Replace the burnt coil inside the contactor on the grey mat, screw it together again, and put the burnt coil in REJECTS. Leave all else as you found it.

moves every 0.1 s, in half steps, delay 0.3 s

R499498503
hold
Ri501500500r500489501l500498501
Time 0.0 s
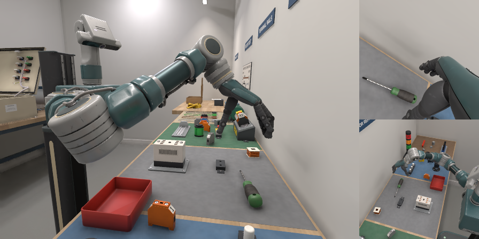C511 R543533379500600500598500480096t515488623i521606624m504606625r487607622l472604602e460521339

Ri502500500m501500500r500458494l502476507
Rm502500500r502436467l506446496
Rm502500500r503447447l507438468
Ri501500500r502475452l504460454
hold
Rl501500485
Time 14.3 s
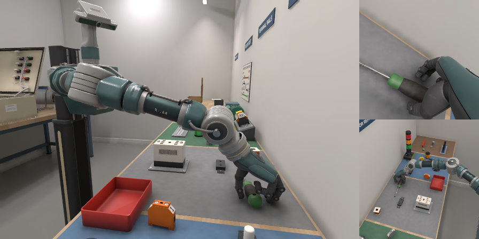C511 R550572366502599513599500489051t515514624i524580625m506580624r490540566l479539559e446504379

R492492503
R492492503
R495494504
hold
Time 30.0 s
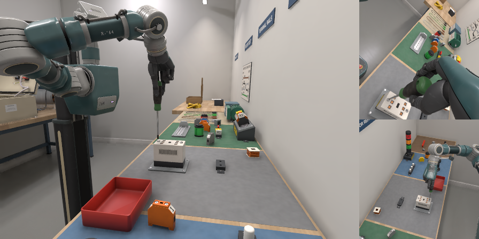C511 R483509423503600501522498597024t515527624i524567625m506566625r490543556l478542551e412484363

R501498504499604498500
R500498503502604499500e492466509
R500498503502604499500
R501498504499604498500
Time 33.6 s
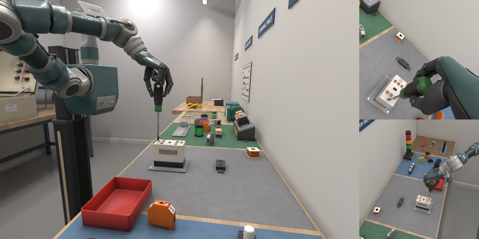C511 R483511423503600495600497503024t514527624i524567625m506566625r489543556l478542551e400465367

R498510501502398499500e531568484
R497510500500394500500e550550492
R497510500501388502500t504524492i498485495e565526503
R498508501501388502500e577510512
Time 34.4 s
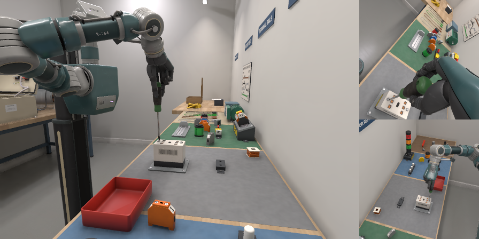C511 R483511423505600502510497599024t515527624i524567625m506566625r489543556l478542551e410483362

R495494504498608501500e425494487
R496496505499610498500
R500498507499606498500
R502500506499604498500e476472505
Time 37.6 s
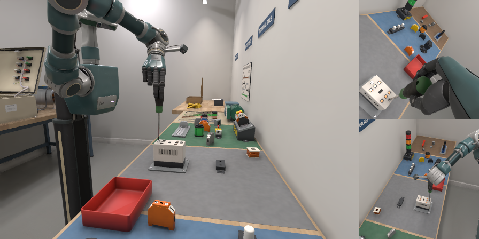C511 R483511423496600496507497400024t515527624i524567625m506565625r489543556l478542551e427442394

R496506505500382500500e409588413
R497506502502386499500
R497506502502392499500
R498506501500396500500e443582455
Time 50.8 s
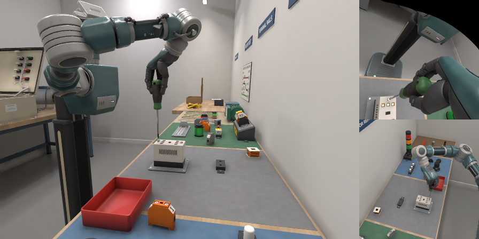C511 R483508422500600504422498563024t515527624i524567625m506565625r489543556l478542551e435479374

R520496500499606498500e427498467
R521496501499606498500e424498470
R520498500500606497500e426498476
R522498499500606497500e431494482
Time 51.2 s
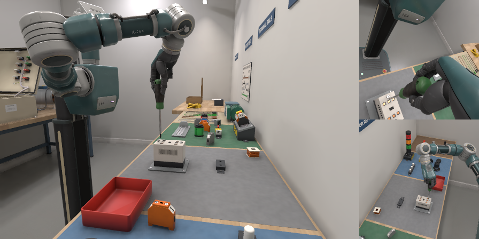C511 R485508422502600503460498592024t516527624i524567625m506565625r489543556l478542551e426478369

R520498500500606500500e439488489
R521498501500606500500e451480495
R521498501499606498500e464472502
R521500501498604497500e480462510
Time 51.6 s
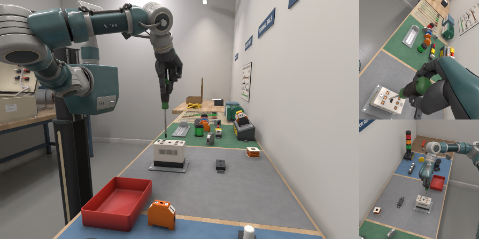C511 R490508421504600500533499594024t516527624i524567625m506565625r489543556l478542551e412477365

R521500501499604498500e497452520
R523500500499604498500e517442529
R523502500499604498500e536434541
R522502499497606500500e553428553
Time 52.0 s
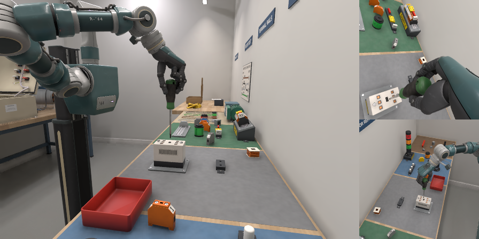C511 R494508420502600498588499547024t516527624i524567625m506565625r489543556l478542551e405471365

R522502499497606500500e565428566
R522502499496606498500e575434576
R520502500496600498500e576448578
R513502500497564500500e553470553
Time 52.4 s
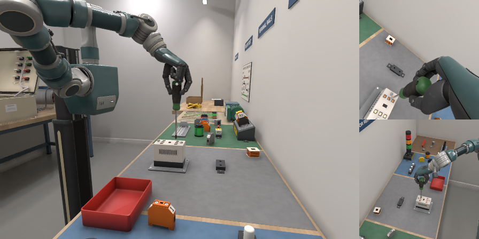C511 R499509420500600497597499476024t516527624i524567625m506565625r489543556l478542551e411458373

R503500500498526501500
hold
hold
hold
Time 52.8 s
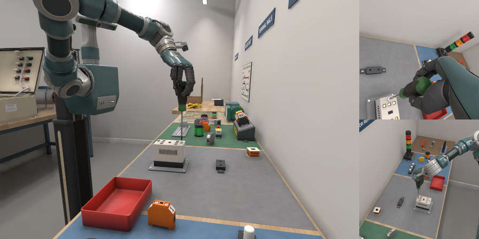C511 R503509419499600497563498423024t516527624i524567625m506565625r489543556l478542551e425447387

hold
hold
hold
hold
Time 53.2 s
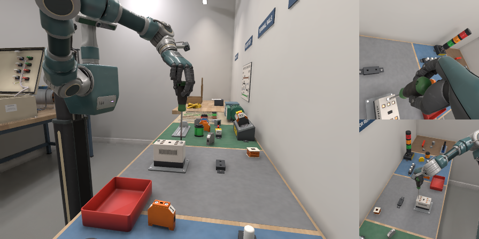C511 R503509419499600497562498421024t516527624i524567625m506565625r489543556l478542551e425447387

R498498504
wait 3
R500498503
hold
R501504504
R500510503
R500510503
R498508501
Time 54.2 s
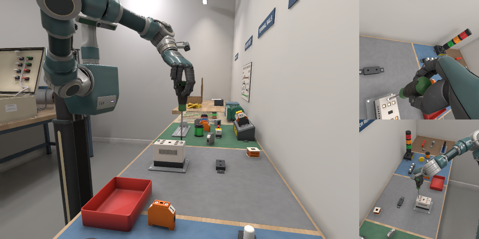C511 R503509419498600496562498421024t516527624i524567625m506565625r489543556l478542551e425447388

hold
R497504502
hold
R500504503
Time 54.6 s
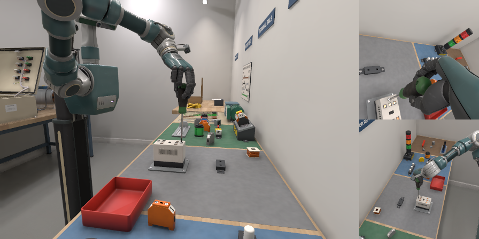C511 R503511419498600496562498421024t516527624i524567625m506565625r489543556l478542551e426448388

R500504503
hold
hold
R497504502498454501500t502524492i497483494
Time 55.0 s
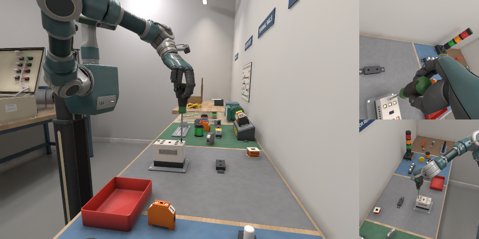C511 R503511419499600496562498421024t516527624i524567625m506565625r489543556l478542551e426448387

R497506502500410500500e440548430
R493506500500386500500
R494506502500386500500
R500504503500392500500e450572440
R500504503502398499500
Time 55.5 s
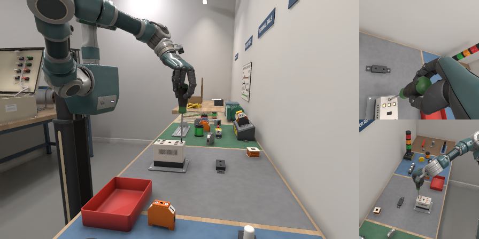C511 R504511420499600496582498443024t515527624i523567625m506565625r489543556l478542551e421452381

R500504503502402499500e487574462
R498504501502402499500e510590467
R498504501500400500500e536596478
R498504501500394500500e551584491
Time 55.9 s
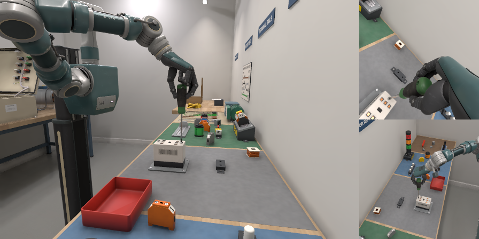C511 R503512419502600496599498515024t515526624i523566625m506565625r489543556l478542551e411466369

R498504501503388500500
R498504501503384500500
R498500501503396500500
R500490503501436502500e552498526
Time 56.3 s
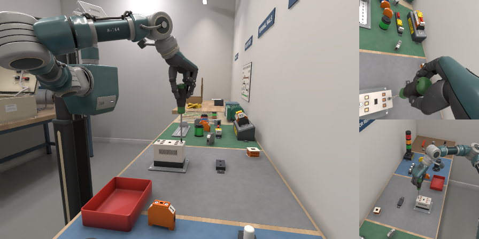C511 R503512419504600498566498576024t515526624i523566625m506565625r489543556l478542551e417482365

R498482504500490500500
R495480504499552498500
R494490502499594498500
R497496502500610500500e425482474
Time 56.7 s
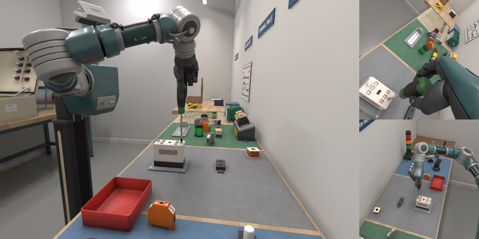C511 R503511419503600503505497600024t515526624i523566625m506565625r489543556l478542551e430486369

R499498506500610500500
R502498506499606498500
R502498506499604498500
R501498504500602500500e493458510
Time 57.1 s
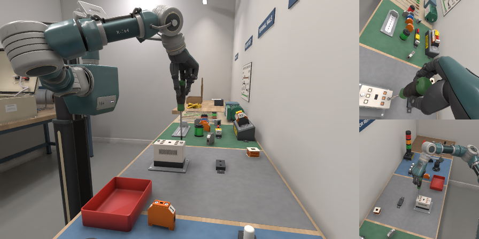C511 R503509419504600500546498589024t515526624i523566625m506565625r489543556l478542551e419483365

R499498506500602500500
R500498503499606498500
R500498503499612498500e551440544
R500498503499616498500
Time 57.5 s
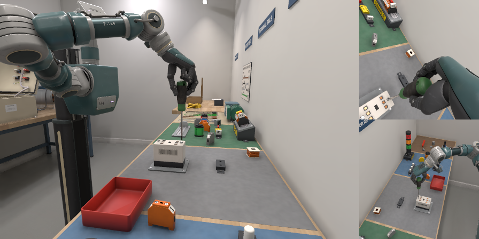C511 R503509419503600497597498525024t515526624i523566625m506565625r489543556l478542551e414476365

R501498504498620501500e574428574
R502498503498620501500
R500498503498620501500e567430598
R498500501498618501500e555432606
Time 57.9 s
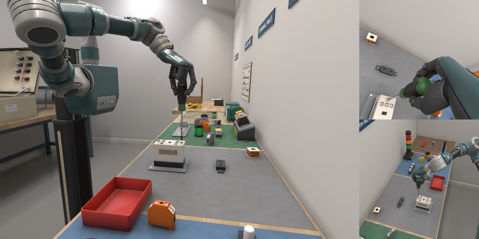C511 R503509419501600496587498450024t515526624i523566625m506565625r489543556l478542551e423464374

R497496502498618501500e549440608
R498496504498598501500
R500496503498554501500e526492538
hold
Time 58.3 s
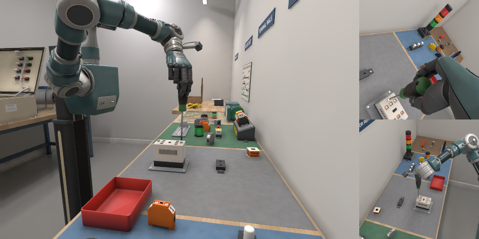C511 R503509419497600497521498402024t515526624i523566625m506565625r489543556l478542550e436450393

hold
hold
R498504504502498499500
R498510504
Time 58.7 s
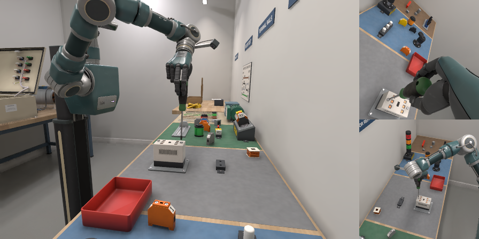C511 R503509419495600498476497403024t515526624i523566625m506565625r489543556l478542550e442446403

R497514502
R497514502499492498500
R500510503500454500500
R498504504502410499500e452500451
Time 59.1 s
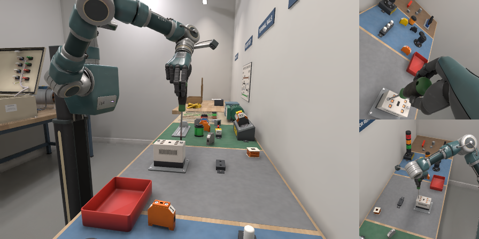C511 R503510419496600499477498403024t515526624i523566625m506565625r489543556l478542550e442447402

R497504502502386499500
R497504502500380500500e427520420
R498504504501380502500
R498504504501380502500e421552412
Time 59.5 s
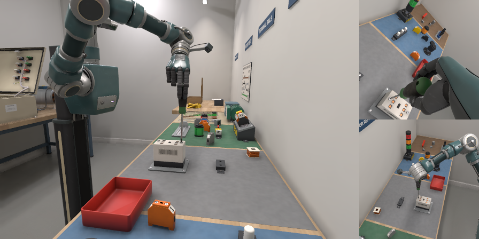C511 R503512419497600498507499400024t515526624i523566625m506565625r489543556l478542550e438447397

R497504502500382500500t504524492i498485495
R495504504500382500500
R497504502502388499500e444572440
R498504501502396499500
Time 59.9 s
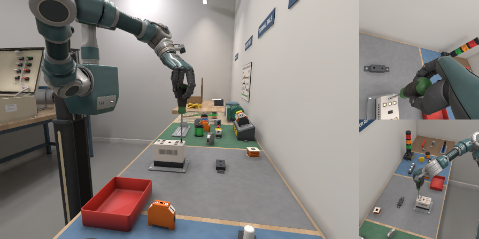C511 R503512419499600497579499439024t515526624i523566625m506565625r489543556l478542550e422453381

R498504504502400499500
R498504504500402500500e505580471
R498504501500402500500e530594477
R499504498501396502500e550588490
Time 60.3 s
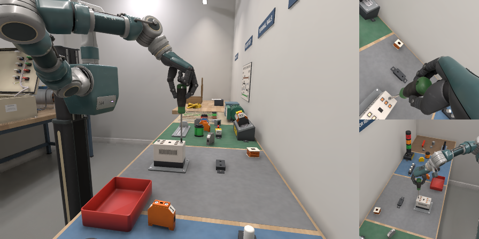C511 R503511419502600497599499512024t516526624i523567625m506565625r489543556l478542550e411466369

R499504498503390500500
R498504501503384500500
R498502504501390502500t501524492m500493498
R498492504501426502500
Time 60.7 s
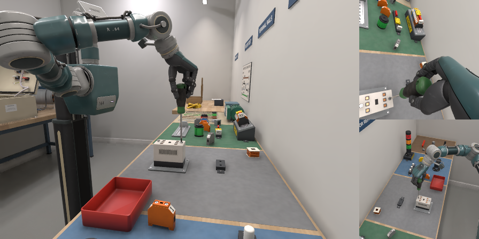C511 R503511419503600498575499566024t516526624i523567625m506565625r489543556l478542550e417482365

R498484504500476500500
R497482502500540500500
R495488504498588501500e433486471
R497494502500610500500e423480471
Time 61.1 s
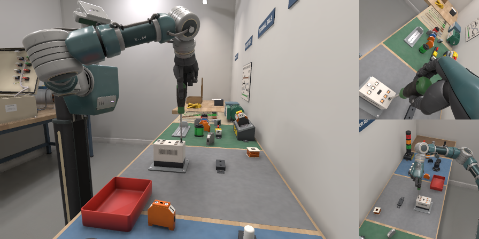C511 R503511419503600501505498600024t515527624i523567625m506565625r489543556l478542550e431487370

R498498504499614498500
R501500504499610498500
R502498506499606498500e469466499
R501498504499604498500
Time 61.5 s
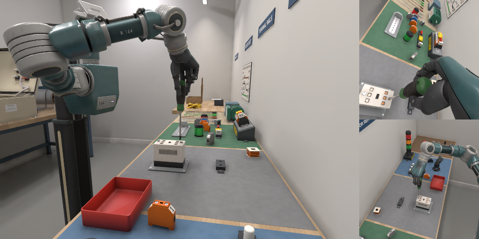C511 R503509419503600499551499586024t515527624i523567625m506566625r489543556l478542550e421484366

R499496506499604498500
R500498503500606500500e528450527
R501498504500610500500
R501498504499616498500e562434556
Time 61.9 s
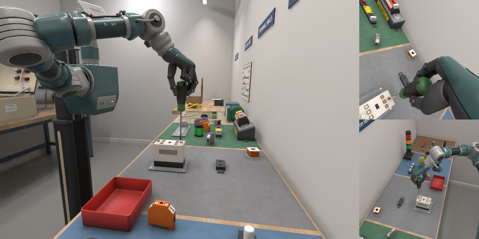C511 R503509419502600497596499527024t515527624i523567625m506566625r489543556l478542550e414478365

R501498504497618500500e572432568
R498498501498620501500
R498500501498620501500e568436589
R498500501498618501500e552418608
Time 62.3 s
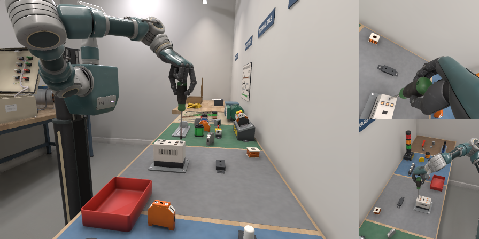C511 R503509419500600497588499453024t515527624i523567625m506566625r489543556l478542550e423466373

R498496504498618501500e547430608
R498494504498602501500e541462584
R498498501498558501500
Rt504524492m500492497
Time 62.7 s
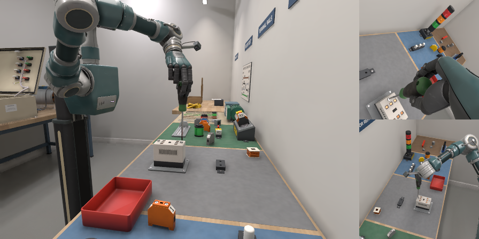C511 R503509419497600498523499403024t515527624i523567625m506566625r489543556l478542550e436452391

R496500501500502500500
hold
hold
hold
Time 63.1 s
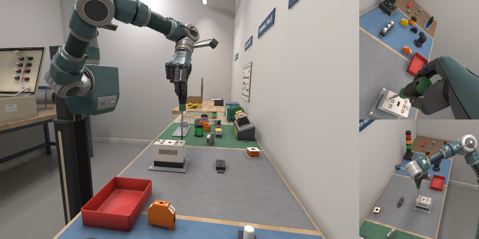C511 R503509419496600499477498403024t515527624i523567625m506566625r489543556l478542550e441447402

R502502503
R502506503501500502500
R502512503
R500514503500492500500
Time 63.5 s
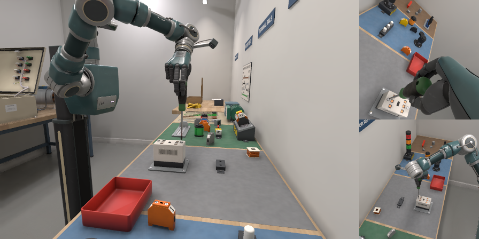C511 R503509419496600499477498403024t515527624i523567625m506565625r489543556l478542550e442447402

R498510504500454500500e479498479
R495508504500412500500e455496454
R497508502500386500500e438506432
R497508502501380502500e428522419
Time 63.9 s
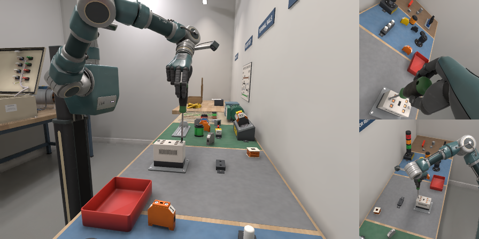C511 R504511419496600499478498402024t515527624i523567625m506565625r489543556l478542550e442448402

R497508502501380502500e425538414
R498508504500380500500e422552411
R495508504500380500500e425566414
R495508504500382500500e431576422
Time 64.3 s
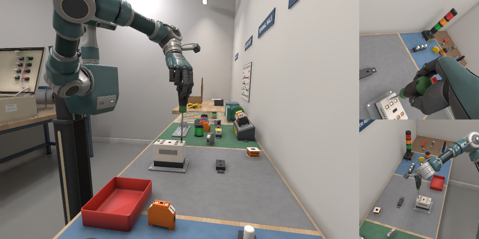C511 R504511419497600497547499412024t516527624i523567625m506565625r489543556l478542550e431448390

R495508504500388500500t502524492e443574438
R497510502502396499500e459568453
R497508502502400499500e479568463
R498508501500402500500e503582468
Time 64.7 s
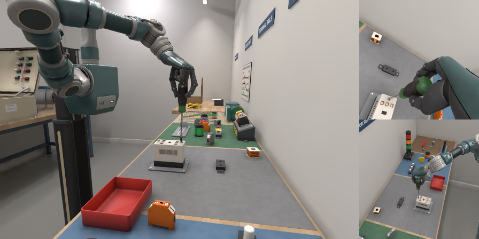C511 R503511419500600496597499475024t516527624i523567625m506565625r489543556l478542550e416460373

R498508501500402500500e527592477
R497508500501396502500e546592488
R497508500501390502500e561568504
R498508501503384500500e573540520
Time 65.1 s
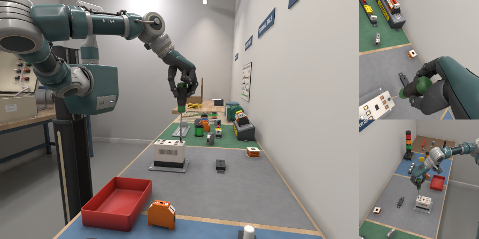C511 R503511420503600497593498537024t515527624i523567625m506565625r489543556l478542550e412473366

R500506503503388500500
R498496504503426500500
R497488502500476500500
R494486502497540500500
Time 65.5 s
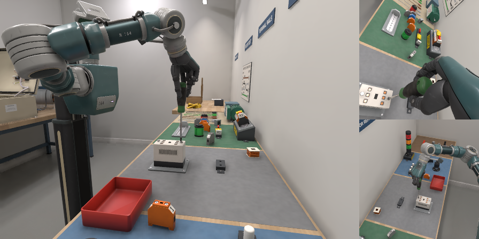C511 R503511419504600500535499594024t515527624i523567625m506565625r489543556l478542550e424486367

R494488502497588500500e433486471
R495494504500610500500e423480471
R499496506502610499500
R502498506500606497500
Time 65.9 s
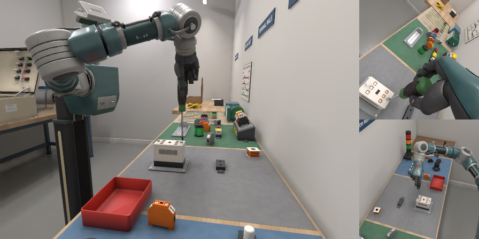C511 R504509419504600501515499599024t515527624i523567625m506565625r489543556l478542550e429487369

R501498504499604498500
R499498506500604500500e489458508
R499498506500606500500
R501498504499610498500
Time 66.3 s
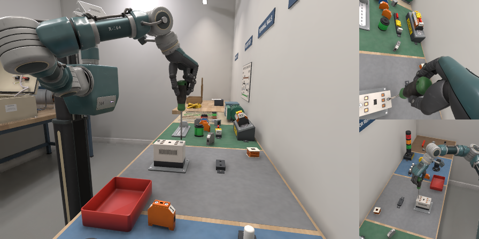C511 R503509419504600498579499561024t515527624i523567625m506565625r489543556l478542550e416482364

R501498502499614498500e551444541
R501498502498616501500e564434557
R500498503498618501500e572430571
R500498503498620501500e575438579
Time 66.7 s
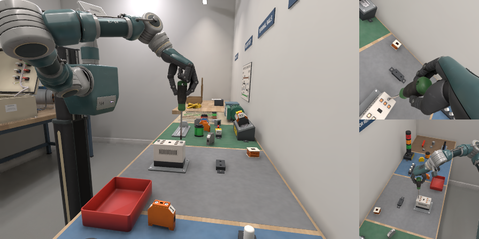C511 R503509420501600496600499491024t515527624i523567625m506565625r489543556l478542550e418473368

R500498503498620501500e564426594
R498498501498618501500e552418611
R497496502498618501500e548438607
R497496502498602501500e545472579
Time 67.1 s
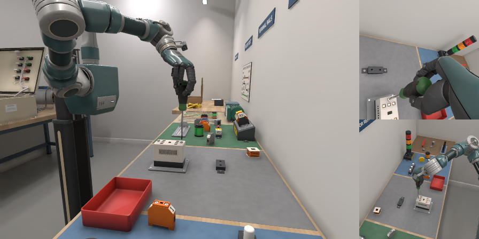C511 R504509419498600497561499421024t515527624i523567625m506565625r489543556l478542550e431459381

R500498503498558501500
hold
R496500501500502500500
hold
